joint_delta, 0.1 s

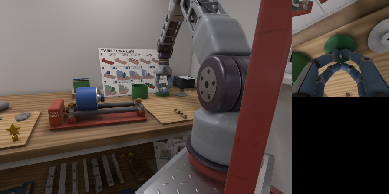R joints 43 44 84 1 62 96, 737 -404 40, -11 14 -98, -77 -64 0, 0, tips 18 -8 146, 18 9 146, -18 6 146, -18 -5 145. Torso joints 382. Base. Camera 205 420 290, 60 -75 -28, -78 -63 3

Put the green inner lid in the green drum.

R500490496500514500499t500509496i500487494m500489495r500511494
